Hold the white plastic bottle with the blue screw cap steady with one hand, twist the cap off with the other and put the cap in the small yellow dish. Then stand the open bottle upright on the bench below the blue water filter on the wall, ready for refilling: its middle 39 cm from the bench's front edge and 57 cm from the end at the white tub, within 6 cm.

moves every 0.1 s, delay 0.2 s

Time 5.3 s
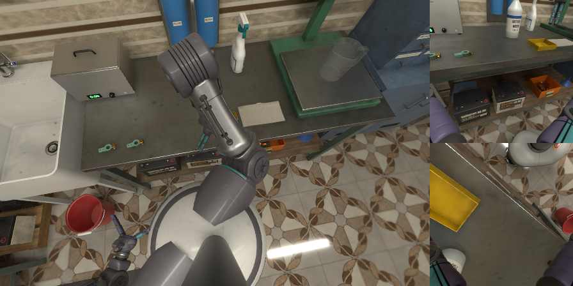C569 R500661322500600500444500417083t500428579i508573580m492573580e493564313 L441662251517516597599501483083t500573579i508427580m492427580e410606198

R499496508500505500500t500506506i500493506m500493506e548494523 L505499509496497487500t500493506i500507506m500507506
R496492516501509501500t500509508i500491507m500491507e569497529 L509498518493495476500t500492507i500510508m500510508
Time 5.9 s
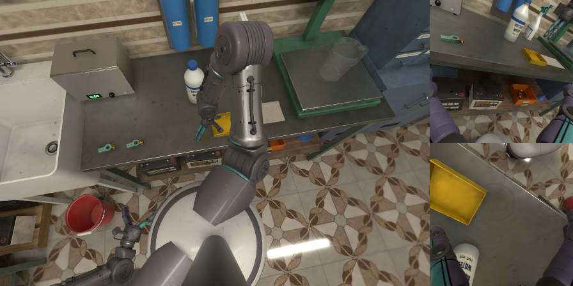C569 R497656331499600501429501430083t500438589i508560590m492560590e520563324 L446661261516520597588453496083t500566585i508433586m492433586e410607205

R491480536501522501500t500489490i500489504m500489504e513504503 L515497530489489457500t500495504
R491480536502522501500i500488502m500488502e506504503 L515497530489488458500t500494505i500503502m500503502
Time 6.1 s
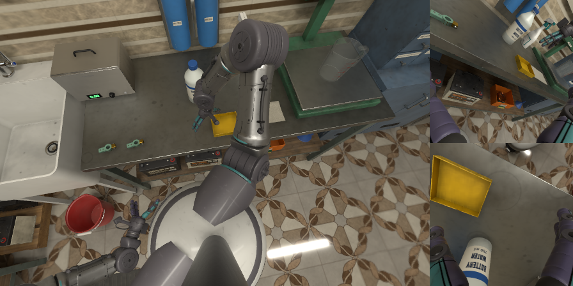C569 R495652339499600502419500442083t500435586i508554594m492554594e526564325 L449660268515523596569428507083t500567584i508436587m492436587e410609209

R491481535502522501500i500490501m500490501 L514497530490488458500t500482510i500514508m500514508
R491481535502522502500 L514497530490487458500t500499501i500500499m500500499
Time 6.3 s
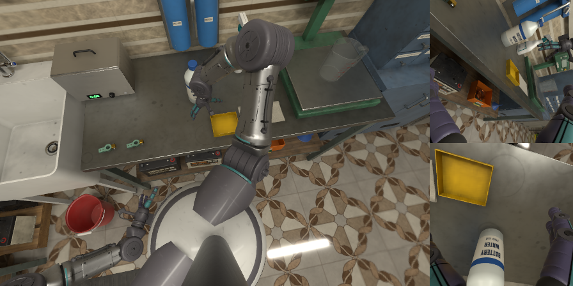C569 R493648346499600503410500456083t500428580i508546596m492546596e527565325 L452660275514526595542411518083t500563587i508437588m492437588e411611213

R491481536501523502500i500495500m500495500 L514497530490486459500t500501499i500501500m500501500
R490480536501522502500t500502502i500498501m500498501 L515498530490486459500t500508496i500495497m500495497
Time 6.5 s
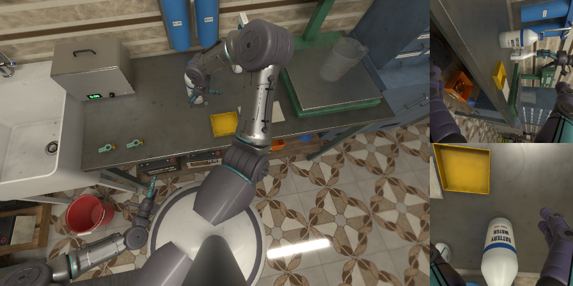C569 R491643356498600505403499476083t500427579i508541597m492541597e527566326 L456659283514529595502404529083t500557591i508442591m492442591e412613217

R491481536501522502500t500509508i500489501m500489501 L514498530490485459500t500504497
R491481536502522502500t500501501i500498500m500498500 L514497530490484459500
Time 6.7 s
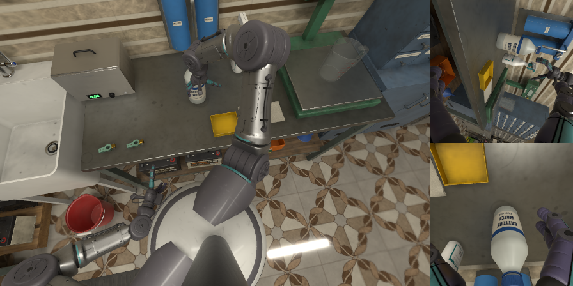C569 R489639362498600505401498488083t500428579i508539597m492539597e525567327 L458659288513531594478408533083t500561589i508440590m492440590e413617221

R491480536502522502500t500502502i500499499m500499499 L515497530490484459500
R491481534501521502500t500504503 L515497530490484459500e513515520
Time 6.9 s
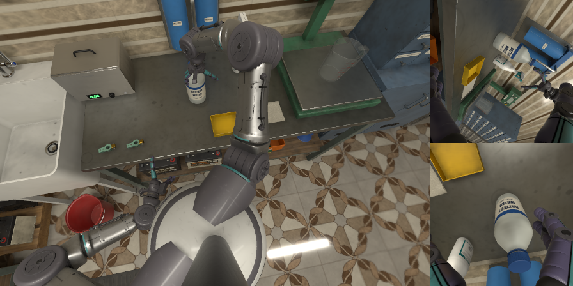C569 R487634371497600507400497509083t500431583i508535597m492535597e522569329 L462658296512535593441428535083t500562588i508438589m492438589e415620224

R492483531501519502500t500508507 L514497530491483460500e516521517
R493486525501516502500t500508506 L513497528492483463500e519531510
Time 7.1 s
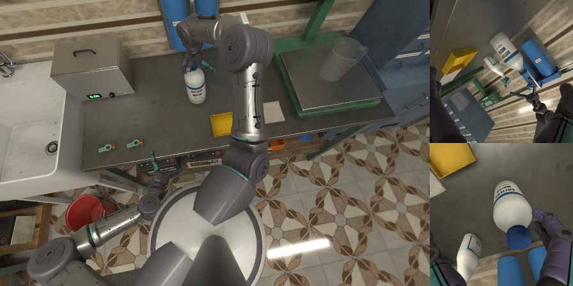C569 R485631377497600508402496521083t500432584i508536597m492536597e517571331 L464658301512537592423445532083t500562588i508438589m492438589e418623229

R495489520501512502500 L512498525492484466500e521532507
R497492514501509501500 L509498518494488474500e519526505
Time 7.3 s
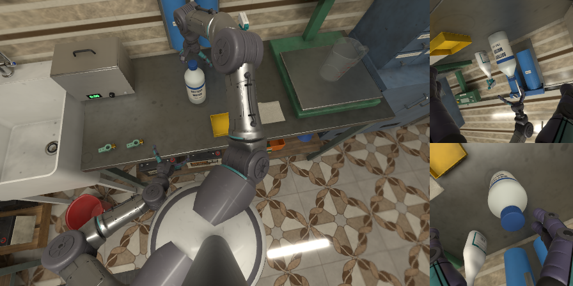C569 R483628383496600509406494535083t500438589i508536596m492536596e513575332 L468657308511540591405478521083t500562588i508438589m492438589e422630231

R498495509501506500500t500503502 L506499512496492484500e514517504
R499497504t500506504 L503499506498496492500
